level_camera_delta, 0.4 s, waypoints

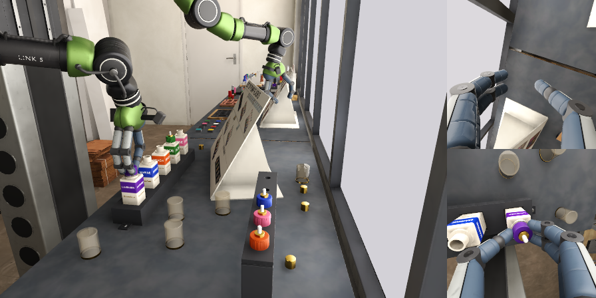R -218 253 647, -4 98 -21, -17 -22 -96, 20, tips 0 -19 144, 12 17 146, -12 18 146. L 238 197 1247, 34 94 -7, -94 34 1, 40, tips 0 29 146, 12 -28 147, -12 -28 147. Base. Camera 377, -1 32 95, 100 2 0

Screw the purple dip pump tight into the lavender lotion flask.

R501500500501581499485t500511496i500491497m500492497 L500500500500500500501t500500500i500500500m500500501 B500500500
